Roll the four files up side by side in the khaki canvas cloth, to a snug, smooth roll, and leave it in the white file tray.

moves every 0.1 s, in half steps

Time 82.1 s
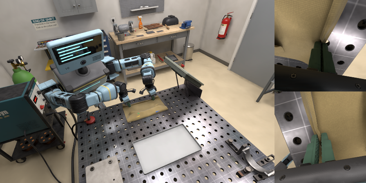C539 R469704452520598506531499405007e405636395 L519705469520598506469501595002e508646543

hold
hold
R501486494500502502500 L501488496
R502462488 L504464493504502503500
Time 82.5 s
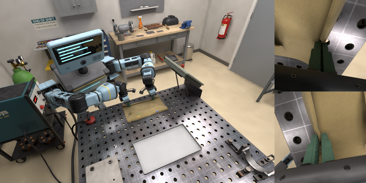C539 R469702451520598506531500405007e404636395 L519703469520598506469500595002e508646543

R508436479 L507438483
R510422471500500502500 L507424473
R514420458 L512426460
R521428445 L518434451
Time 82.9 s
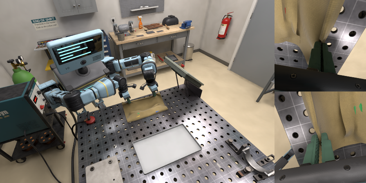C539 R471686444520598506531500405007e401629393 L522688462519598507469499595002e509641536

R525442434 L522446439e502468437
R527456426 L526458430e500470429
R530474418 L527476426e498478420
R533492415 L528492422
